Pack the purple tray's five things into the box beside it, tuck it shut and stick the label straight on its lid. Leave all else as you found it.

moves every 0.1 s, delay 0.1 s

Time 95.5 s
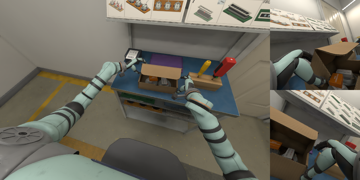C556 R558610332489583554542455579081t513490603i518583605m503590605e585615229 L506606366576565495449555434056t512495604i518426606m504427605e419604291

R476478478506490483500i500506499 L497501501504510507500t501483498i499511499m500505499
R463483488506490483500i500504499 L497501501504509507500
R453494495505491486500e487500523 L497501501505509506500t501492499m500505499
R451504499504493489500e483501523 L497500500505509506500t501499500m500504500
R458510500503495492500e483502519 L497500500504509507500i500507500
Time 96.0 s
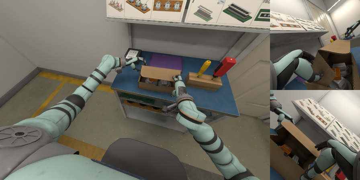C556 R541602325503578562513438577081t513490603i518589604m503590605e585615229 L505607367566574488432553450036t513479603i517430605m504432604e421598297

R468512500502497495500e486501514 L497500499504508506500t500511501i500501500m500499501
R483508500 L498499499503505504500t500513501i500497500m500494501
R495503499
hold
R500501498 Li501500500m500499500
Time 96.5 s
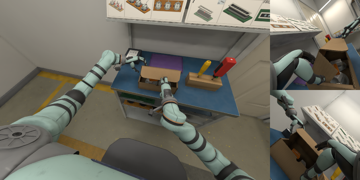C556 R530605325506576564506436576081t513490603i518589604m503590605e578617232 L504607367560579485423550460052t513492604i517427605m504428606e422594301

L500500498
hold
L500501497i500501500
R501501498 L501502497
Li500502500
Li500503501
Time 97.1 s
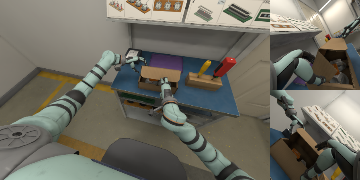C556 R530606325505577564506436576081t513490603i518589604m503590605e579617232 L504607367560579485424550460054t513493604i518426605m504428606e422594301

hold
Li500504501
L501501497
Li500504500
hold
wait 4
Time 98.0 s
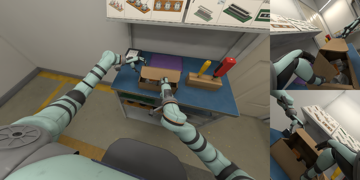C556 R530606325505577564506436576081t513490603i518589604m503590605e579617232 L504607367560579485424551460053t513493604i518428606m504428606e422594301

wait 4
R499502499500499500500 Li501503499
R493509502500497500500 L499501494500498501500
R487516505500496500500 L498501491500496501500
R491518506 L498501492
R498517505 L499501494
R502515506 L499501495i500503501
